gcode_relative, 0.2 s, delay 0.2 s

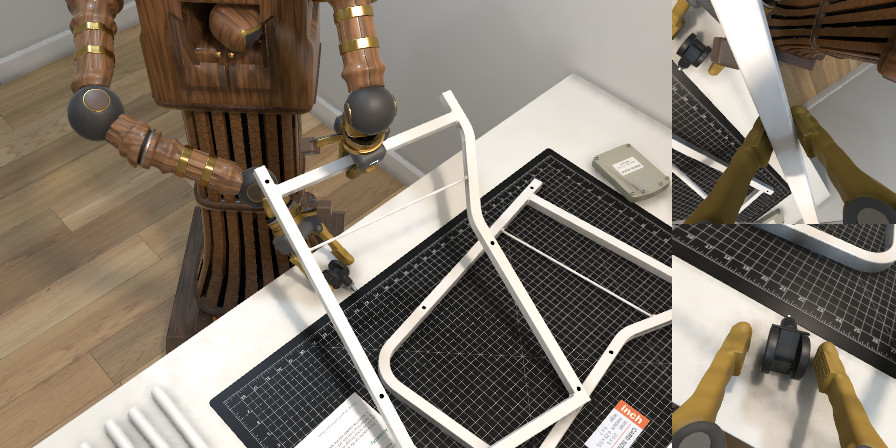R 475 225 776, 34 66 -66, 89 -47 -1, 60. L 396 247 977, -39 -12 -91, -75 -53 39, 13. Camera 1299 253 1878, -65 -2 -76, -5 100 1

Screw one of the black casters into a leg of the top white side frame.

T1 G91 G1 X2.4 Y5.0 Z-2.7
T2 G91 G1 X0.0 Y0.0 Z0.0 A0.0 B0.0 C0.0 S0.0
